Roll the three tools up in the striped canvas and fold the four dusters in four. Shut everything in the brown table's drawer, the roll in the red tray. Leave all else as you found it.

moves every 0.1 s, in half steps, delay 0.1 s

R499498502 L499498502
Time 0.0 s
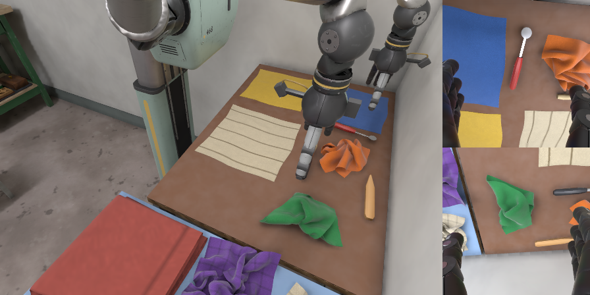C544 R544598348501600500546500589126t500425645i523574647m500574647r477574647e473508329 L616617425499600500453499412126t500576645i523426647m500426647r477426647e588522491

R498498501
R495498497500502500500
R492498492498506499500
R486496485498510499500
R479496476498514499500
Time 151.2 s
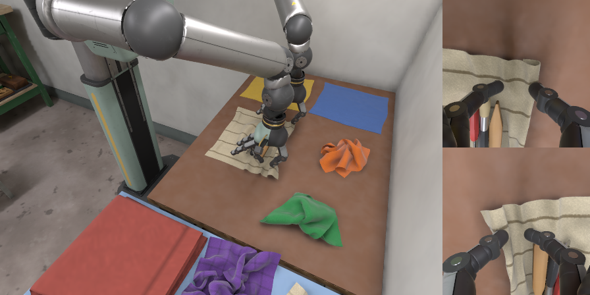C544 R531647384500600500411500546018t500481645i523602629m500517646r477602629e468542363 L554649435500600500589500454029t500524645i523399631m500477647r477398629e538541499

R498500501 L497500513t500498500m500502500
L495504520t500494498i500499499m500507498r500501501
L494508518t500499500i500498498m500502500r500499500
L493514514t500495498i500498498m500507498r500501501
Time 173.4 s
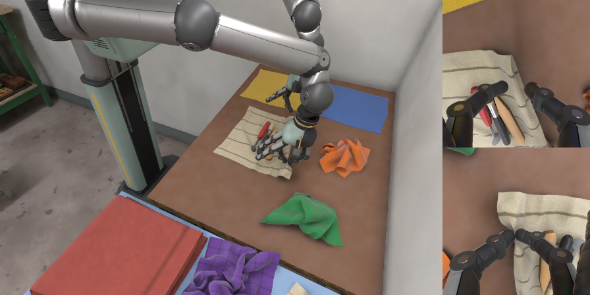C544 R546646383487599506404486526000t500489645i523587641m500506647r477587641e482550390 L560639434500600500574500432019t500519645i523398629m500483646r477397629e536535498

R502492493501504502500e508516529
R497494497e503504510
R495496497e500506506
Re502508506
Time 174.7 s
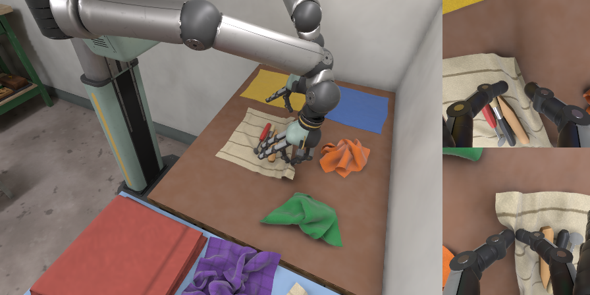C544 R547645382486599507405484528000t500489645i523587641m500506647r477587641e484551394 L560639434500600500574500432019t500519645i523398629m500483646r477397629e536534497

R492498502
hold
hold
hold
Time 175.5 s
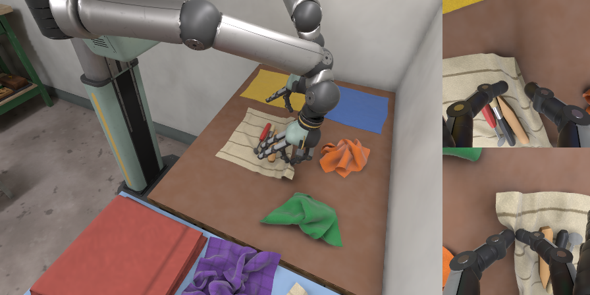C544 R547645382486599507405484528000t500489645i523587641m500506647r477587641e484551394 L560639433500600500574500432019t500519645i523398629m500483646r477397629e536534497

L514504484
L514506484499500498500
L514508484
L512510484
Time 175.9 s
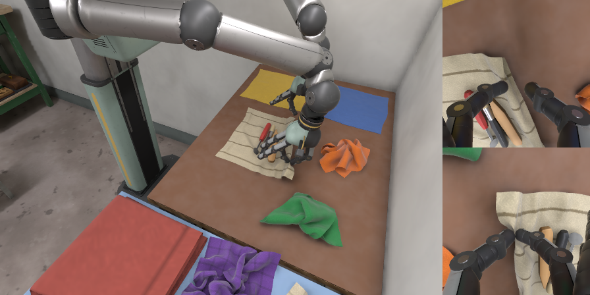C544 R547645382486599507405484528000t500489645i523587641m500506647r477587641e484551394 L564641430500600500574500433019t500519645i523398629m500483646r477397629e535536493

L511514485
L507518488
L506520490
L502522493
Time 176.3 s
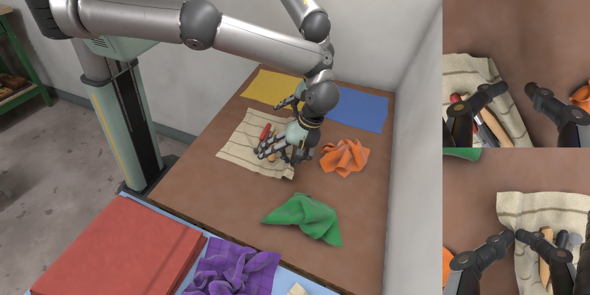C544 R547645382486599507405484528000t500489645i523587641m500506647r477587641e484551394 L567644427500600500574500433019t500519645i523398629m500483646r477397629e534540488

L499522496
L496522501
L491522504
L486518510
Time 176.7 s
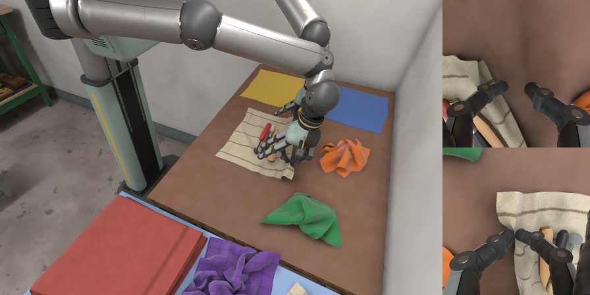C544 R547645382486599507405484528000t500489645i523587641m500506647r477587641e484551394 L567649426500600500574500432019t500519645i523398629m500483646r477397629e533544486

L480510511
L477504514
L477500514
L477498514
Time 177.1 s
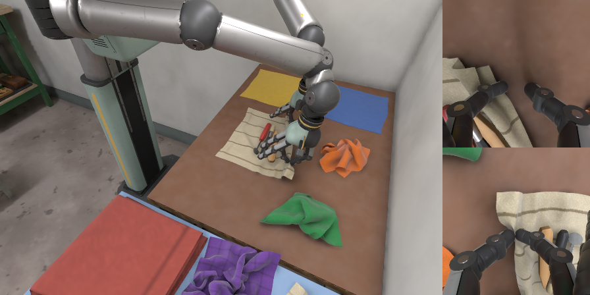C544 R547645382486599507405484528000t500489645i523587641m500506647r477587641e484551394 L564652428501600500574499433019t500519645i523398629m500483646r477397629e535544489

L475498515
L475498515
L477498514
L480498511
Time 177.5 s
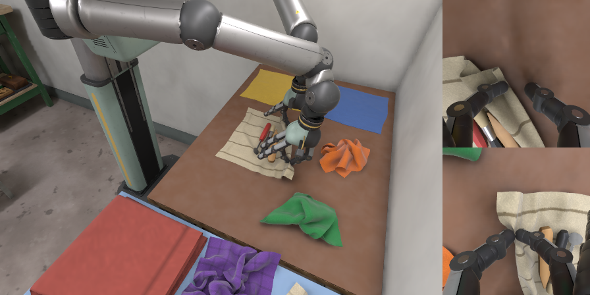C544 R547645382486599507405484528000t500489645i523587641m500506647r477587641e484551394 L559652431501600500574499433019t500519645i523398629m500483646r477397629e536543493

L486498508
L491498504
hold
hold
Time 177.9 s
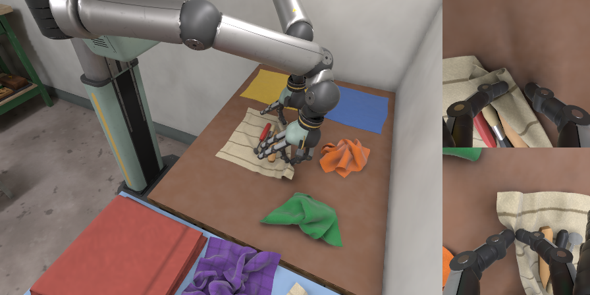C544 R547645382486599507405484528000t500489645i523587641m500506647r477587641e484551394 L556652433501600500574499433018t500519645i523398629m500483646r477397629e537543496

hold
L496502501
L498504501
L498504501
L498504501
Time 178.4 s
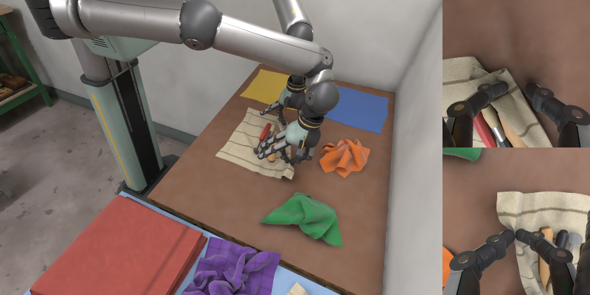C544 R547645382486599507405484528000t500489645i523587641m500506647r477587641e484551394 L556653433500600500574499433018t500519645i523398629m500483646r477397629e537543495

L498504501
hold
L498504501m500499501
hold
hold
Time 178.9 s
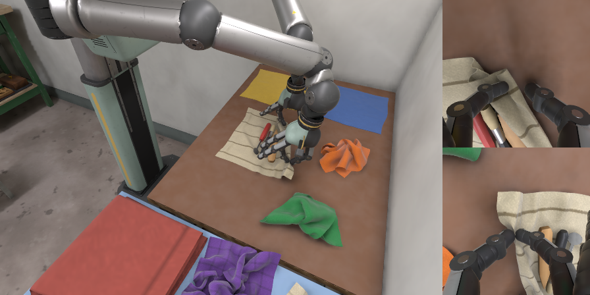C544 R547645382486599507405484528000t500489645i523587641m500506647r477587641e484551394 L556654433500600500574500433018t500519645i523398629m500483646r477397629e537544495

Lm500498502
Lt500497500m500501501
Lt500496500m500503501
L498502501t500496500
Lt500496500m500503501
Lt500496500m500503501
Lt500496500m500504500
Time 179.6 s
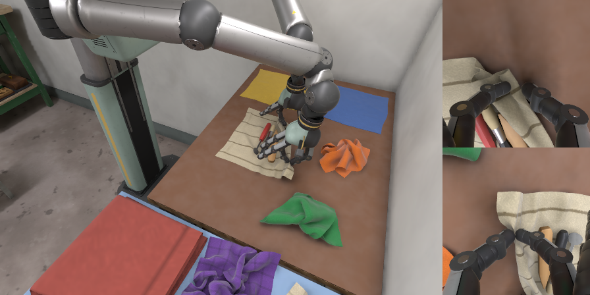C544 R547645382486599507405484528000t500489645i523587641m500506647r477587641e484551394 L556654433500600500574500433011t500515645i523398629m500486646r477397629e537544495

Lt500496500
Lt500496500m500504500
Lt500496500m500503501
Lt500496500m500503501
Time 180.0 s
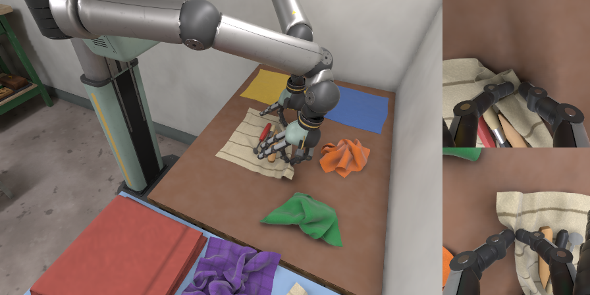C544 R547645382486599507405484528000t500489645i523587641m500506647r477587641e484551394 L556654433500600500574500433003t500511645i523398629m500490646r477397629e537544495

Lt500496500m500503501
Lt500495500m500503501
L500504500t500495500m500504501
Lt500495500
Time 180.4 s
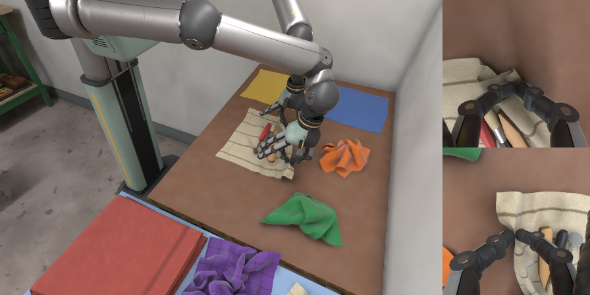C544 R547645382486599507405484528000t500489645i523587641m500506647r477587641e484551394 L556654433500600500574500433000t500508645i523398629m500494646r477397629e537544495

L498504501t500495499m500505500
L498504501t500493497i500501501m500509496r500501501
L498504501t500486493i500504504m500518491r500504503
L498502501t500481490i500506505m500525485r500507506
L498502501i500506505
